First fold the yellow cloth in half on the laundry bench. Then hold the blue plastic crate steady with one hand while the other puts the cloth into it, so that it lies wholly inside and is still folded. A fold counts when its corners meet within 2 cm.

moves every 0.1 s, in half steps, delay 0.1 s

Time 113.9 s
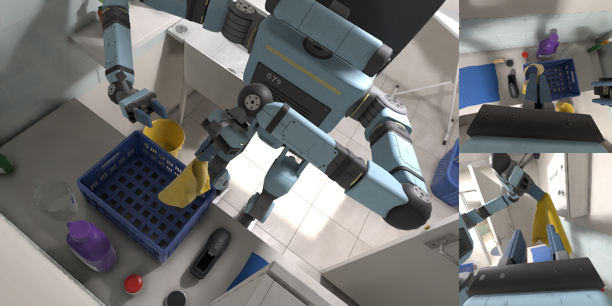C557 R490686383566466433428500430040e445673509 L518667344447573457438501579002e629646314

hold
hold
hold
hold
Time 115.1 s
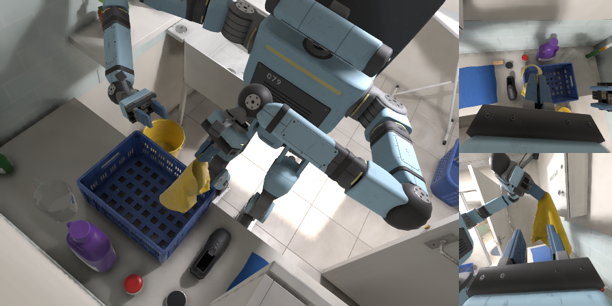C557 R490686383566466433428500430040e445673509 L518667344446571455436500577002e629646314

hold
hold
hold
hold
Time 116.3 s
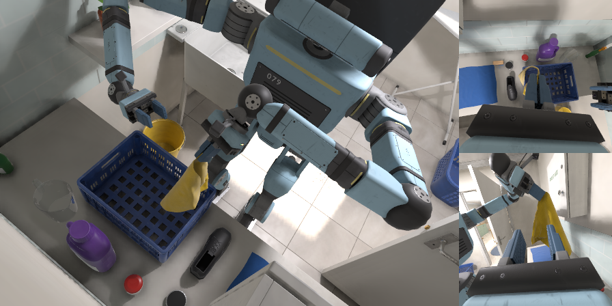C557 R490686383566466433428500430040e445673509 L518667344446571455436500577002e629646314

hold
hold
hold
hold
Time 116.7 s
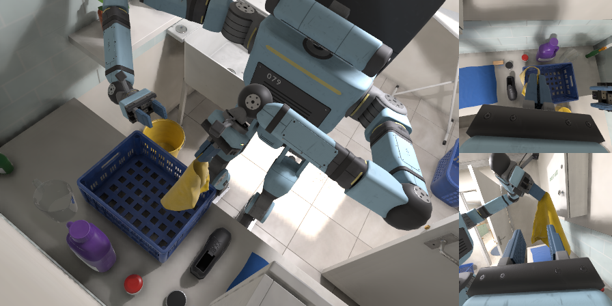C557 R490686383566466433428500430040e445673509 L518667344446571455436500577002e629646314

hold
hold
hold
hold
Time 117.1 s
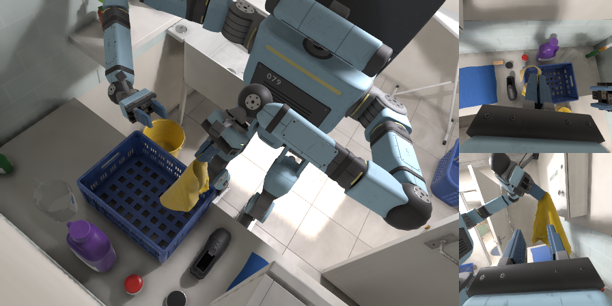C557 R490686383566466433428500430040e445673509 L518667344446571455436500577002e629646314

hold
hold
hold
hold
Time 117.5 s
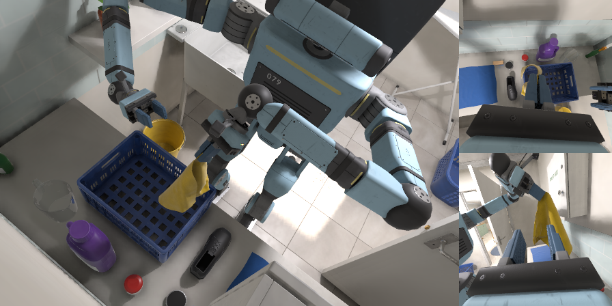C557 R490686383566466433428500430040e445673509 L518667344446571455436500577002e629646314

hold
hold
hold
hold
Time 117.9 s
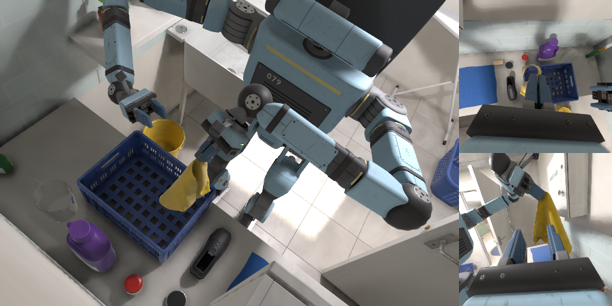C557 R490686383566466433428500430040e445673509 L518667344446571455436500577002e629646314

hold
hold
hold
hold
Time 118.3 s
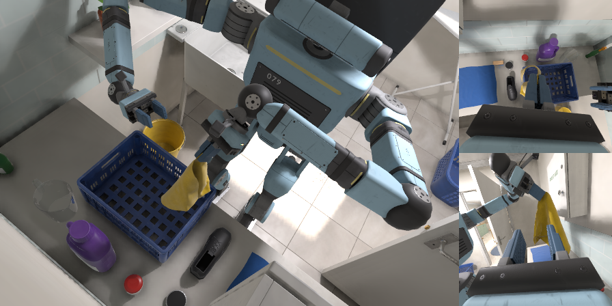C557 R490686383566466433428500430040e445673509 L518667344446571455436500577002e629646314

hold
hold
hold
hold
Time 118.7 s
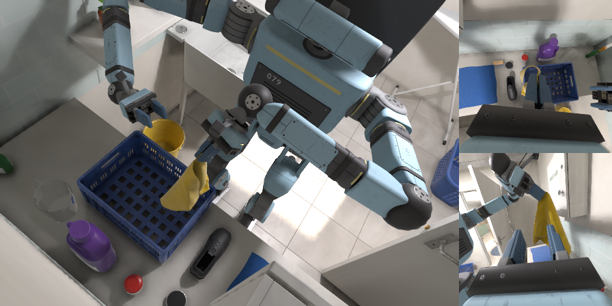C557 R490686383566466433428500430040e445673509 L518667344446571455436500577002e629646314

hold
hold
hold
hold
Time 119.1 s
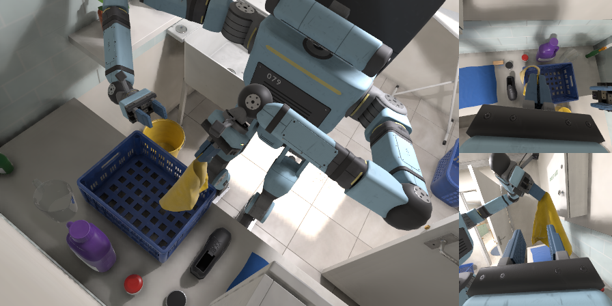C557 R490686383566466433428500430040e445673509 L518667344446571455436500577002e629646314

hold
hold
hold
hold
hold
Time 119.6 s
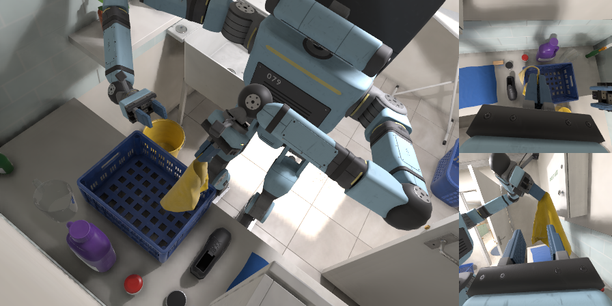C557 R490686383566466433428500430040e445673509 L518667344446571455436500577002e629646314

hold
hold
hold
hold
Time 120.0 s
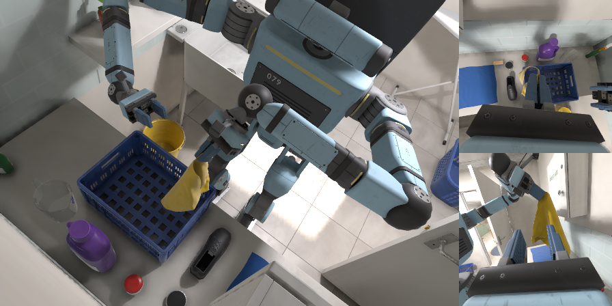C557 R490686383566466433428500430040e445673509 L518667344446571455436500577002e629646314

R508510494502500503490 L500500497500494500500
R516520485505500506500 L502500496500486500500
R524528476508500507500 L503500495500478500500
R532536470510500510500e495492461 L505500493500474500500
